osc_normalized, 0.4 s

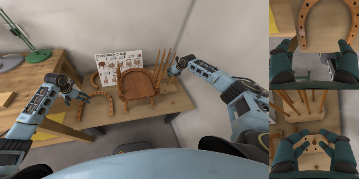R 638 -404 169, 43 -2 -90, -6 -100 -1, 24, tips 19 -20 131, 19 20 131, -19 20 131, -19 -20 131. L 474 333 160, 0 0 -100, 0 -100 0, 112, tips 19 66 131, 19 -66 131, -19 -66 131, -19 66 131. Base. Head -8 54. Camera 126 -10 716, 58 -8 -81, -14 -99 0

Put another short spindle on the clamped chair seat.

[0.002, -0.002, -0.087, -0.002, 0.003, -0.001, 0.57, 0.000, 0.000, 0.000, 0.000, 0.000, 0.000, 0.000, 0.000, 0.000, 0.000, 0.000, 0.000, 0.000, 0.000, 0.000, 0.000, 0.000, 0.000, -1.00, 0.000, 0.000, 0.000, 0.000, 0.000, 0.000, 0.000, 0.000, 0.000, 0.000, 0.000, 0.000, 0.000, 0.000, 0.000, 0.000, 0.000]
